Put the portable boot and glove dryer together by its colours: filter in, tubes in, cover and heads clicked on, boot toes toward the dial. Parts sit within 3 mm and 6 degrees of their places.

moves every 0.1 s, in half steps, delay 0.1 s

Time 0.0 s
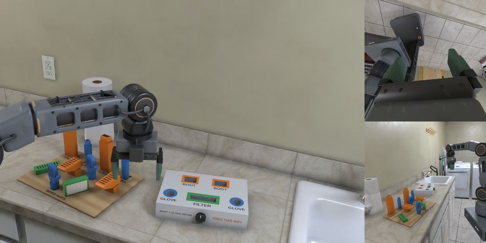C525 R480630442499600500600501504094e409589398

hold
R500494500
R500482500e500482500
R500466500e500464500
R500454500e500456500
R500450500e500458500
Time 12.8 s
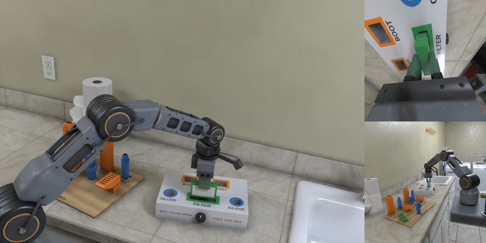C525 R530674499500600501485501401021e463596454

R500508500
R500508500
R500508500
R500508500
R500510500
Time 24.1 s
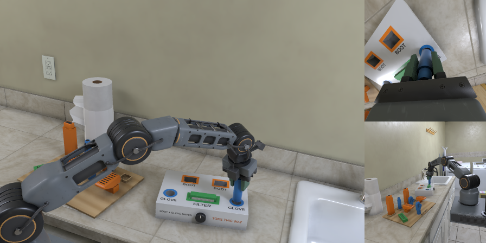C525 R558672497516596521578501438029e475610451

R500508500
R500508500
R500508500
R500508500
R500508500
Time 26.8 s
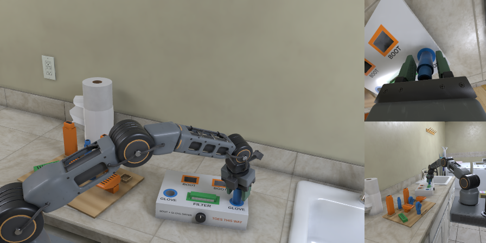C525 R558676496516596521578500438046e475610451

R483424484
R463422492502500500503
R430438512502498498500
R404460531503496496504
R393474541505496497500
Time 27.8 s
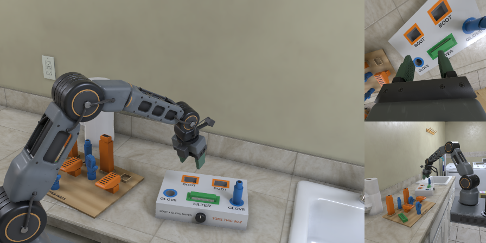C525 R513657510521594529581500442054e442578446

R388490548507496497500
R388490546507496497504
R388490546504496499500
R388490546504496499500
R388490548507496497500
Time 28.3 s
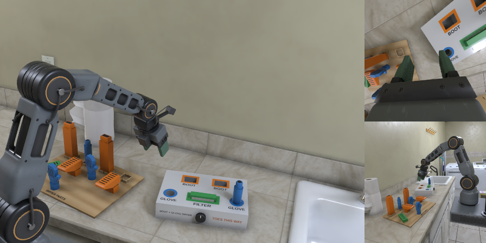C525 R479654524523591534583500445058e427573443

R388490548507496497504
R388490546505496497500
R388490546507496497500
R390492546507496497500
R398496546505496497504
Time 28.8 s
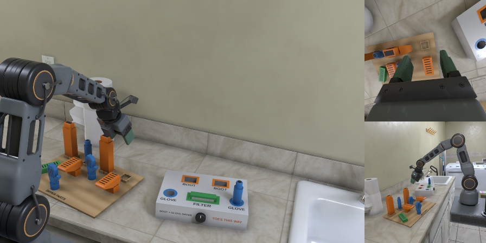C525 R452652535525588540585500447062e418571442

R407502546504496499500
R428508540504496499500
R459512530
R484514519
R496512509
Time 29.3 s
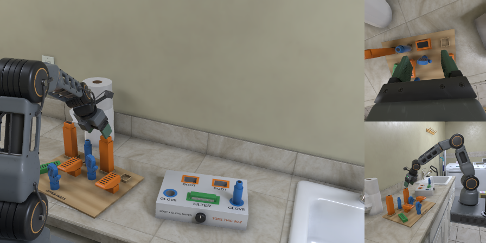C525 R436654544525587542586500449066e415573448

R501506504
hold
R502502500
hold
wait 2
R505514507
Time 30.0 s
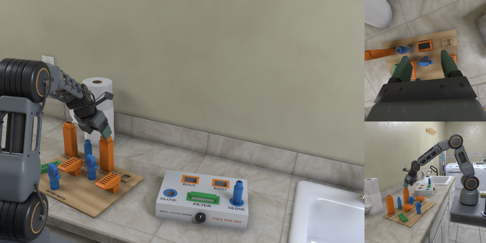C525 R436655545525587543586500449066e415573449

R509530514
R512544521
R513548523
R515550524
R515550526
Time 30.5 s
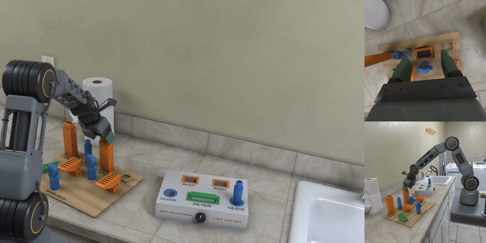C525 R439665550525587542586500449066e417577458

R514544521502502500500
R511534517
R504518509
hold
hold
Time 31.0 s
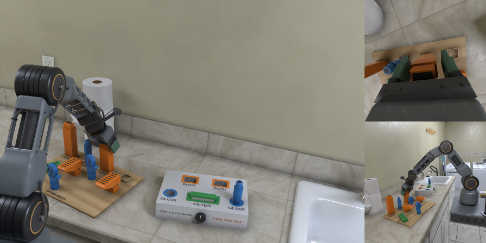C525 R441674554525587543586501449066e418581465

R500498500500500500465
R500500500
hold
hold
hold
hold
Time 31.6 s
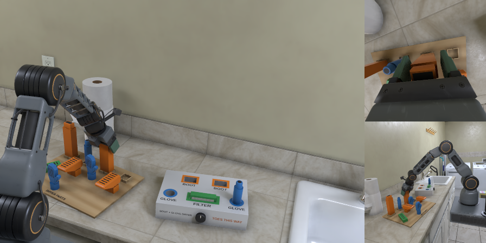C525 R441674554525587543586501449050e418581465

hold
hold
hold
hold
R500480500
R504458499
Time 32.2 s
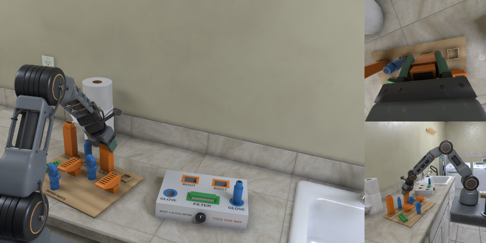C525 R441674554525587543586501449043e418581464

R524436493500496500500
R548428488500494500500
R576442479500492500500
R598462472500490500500
R611478468500490500500
